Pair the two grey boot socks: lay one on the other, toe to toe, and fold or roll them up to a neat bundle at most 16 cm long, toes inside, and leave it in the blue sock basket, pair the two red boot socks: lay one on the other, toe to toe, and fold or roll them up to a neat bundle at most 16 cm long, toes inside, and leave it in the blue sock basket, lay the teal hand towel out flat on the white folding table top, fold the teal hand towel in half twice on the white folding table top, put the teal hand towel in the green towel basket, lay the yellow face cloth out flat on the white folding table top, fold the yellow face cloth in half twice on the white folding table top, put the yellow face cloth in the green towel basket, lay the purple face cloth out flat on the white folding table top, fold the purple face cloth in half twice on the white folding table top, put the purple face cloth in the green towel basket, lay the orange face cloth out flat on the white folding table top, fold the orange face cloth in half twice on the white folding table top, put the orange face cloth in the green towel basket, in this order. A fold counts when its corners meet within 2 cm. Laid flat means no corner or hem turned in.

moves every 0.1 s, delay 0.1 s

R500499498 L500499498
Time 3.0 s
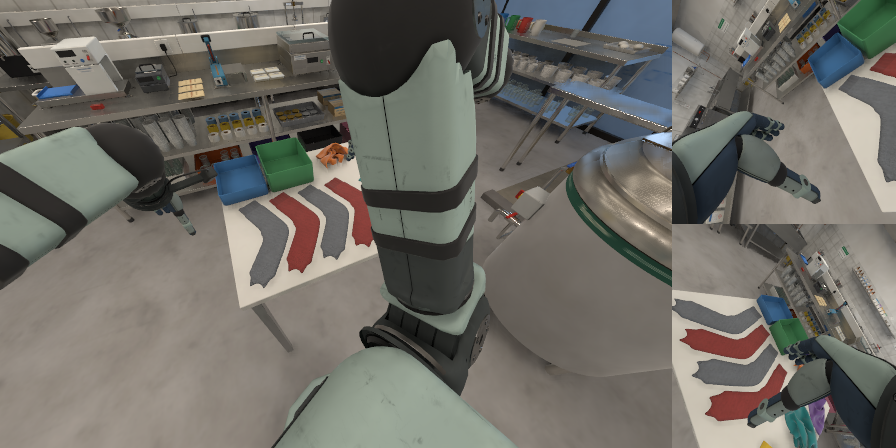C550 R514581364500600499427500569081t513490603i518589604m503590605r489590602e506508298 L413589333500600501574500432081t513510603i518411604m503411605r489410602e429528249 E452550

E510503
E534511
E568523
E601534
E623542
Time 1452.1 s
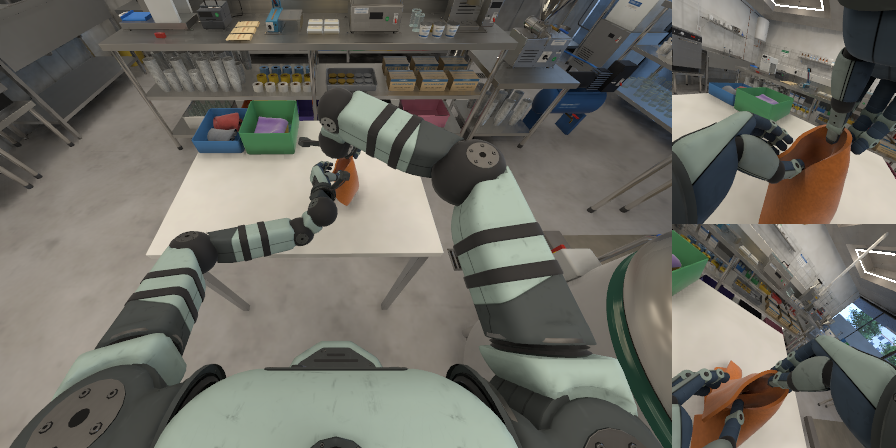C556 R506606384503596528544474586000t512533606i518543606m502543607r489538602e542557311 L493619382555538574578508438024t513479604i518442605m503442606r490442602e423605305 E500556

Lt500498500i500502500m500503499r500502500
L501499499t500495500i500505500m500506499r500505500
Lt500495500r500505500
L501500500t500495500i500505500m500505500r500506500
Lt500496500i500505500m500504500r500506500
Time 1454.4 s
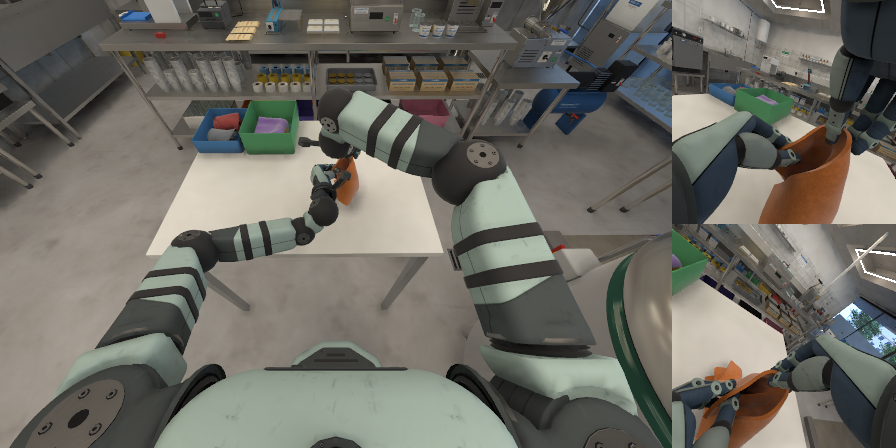C556 R506606384503596528544474586000t512533606i518543606m502543607r489538602e542557311 L493619383555538575578509438000t512469606i517455606m503457607r489462602e423604305 E500556

R503492501501494500500e511490498 L501491502502506507500e495503497
R504491502501492500500e515491498 L500488502503507509500e493502497
R504491503500491501500e516493499 L500488502504508510500
R504490503500491501500e516492498 L501485504504508511500
R504489503501491500500e516492497 L501486504503508511500i499514494
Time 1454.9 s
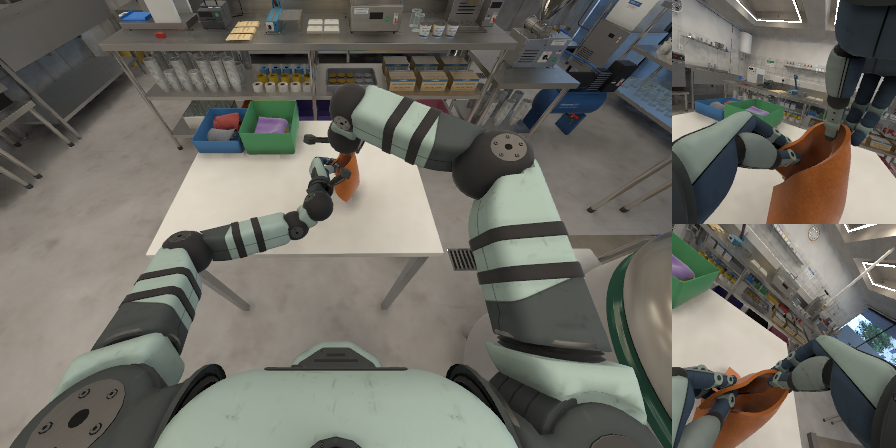C556 R507603386499596529534473590000t512533606i518543606m502543607r489538602e548553310 L494614384557542571569522431000t512469606i517455606m503457607r489462602e420604305 E500556

R504489502501491500500 L501486503504508511500
R504490502501491501500 L500487503504508511500
R503490503501490501500 L501486503504508511500t503476491
R503490503501491501500 L501486503503508511500
R504489503501491501500 L501486503503508511500
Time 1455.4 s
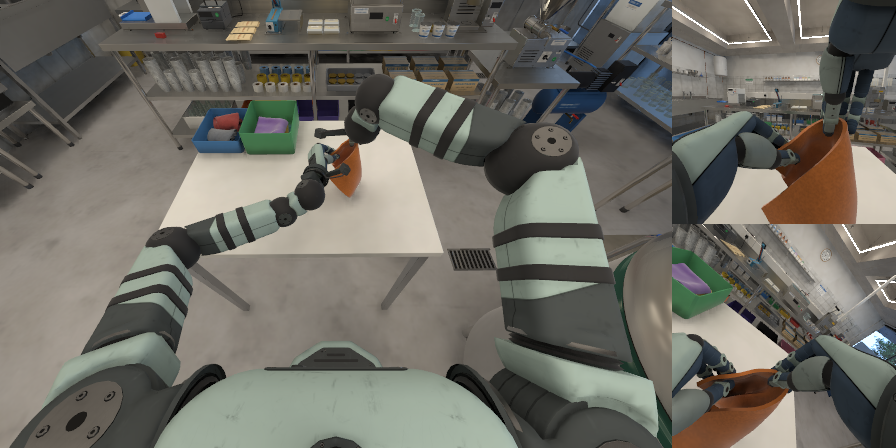C556 R509598388494595530518472594000t513533606i518543606m502543607r489538602e557550309 L494608387557549565552539424000t511468606i514454606m503457607r489462602e415600305 E500556

R504489503501491501500 L501486503504508511500
R504489503501490501500 L500486503504508512500
R504490503501490501500 L500486504503508512500
R504490503502491501500 L501486504503507511500e500491503
R503490502502491500500 L502486503503507511500e500490503
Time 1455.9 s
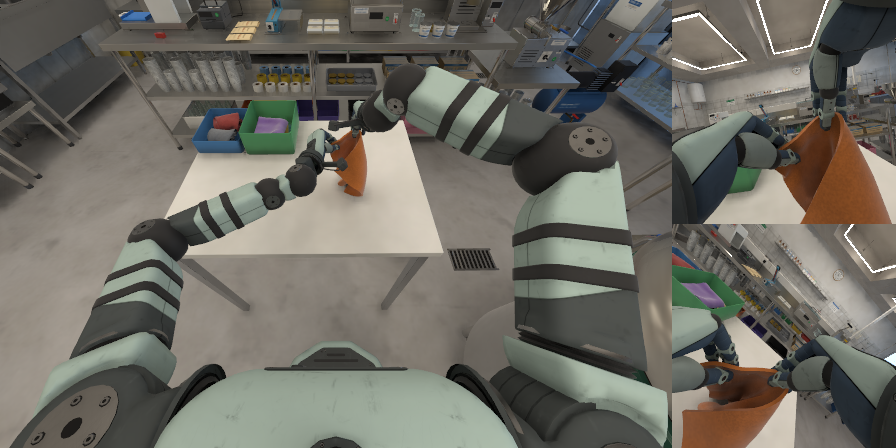C556 R510593390487595529502471596000t513533606i518543606m502543607r489538602e566549307 L494601389555558560531553421000t512468606i514454606m503457607r489462602e412594305 E500556

R503489502503491500500 L502486503503508512500e500488503
R503489503503491501500 L501484503502507512500
R503490503503491501500 L501485503502507512500
R504490503503491500500 L501485503502507512500
R504490503504490500500 L501485504501507512500
